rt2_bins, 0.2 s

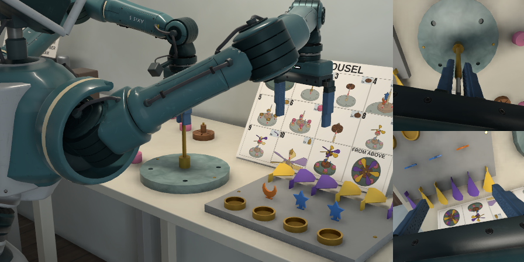R 505 -309 178, 0 0 -100, 0 100 0, 110. L 422 -21 131, 0 0 -100, 19 98 0, 17. Base. Camera -432 -1010 496, 64 71 -29, 74 -67 -1

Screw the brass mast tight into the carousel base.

0 128 128 128 128 128 128 0 128 128 128 128 129 215 216 128 128 128
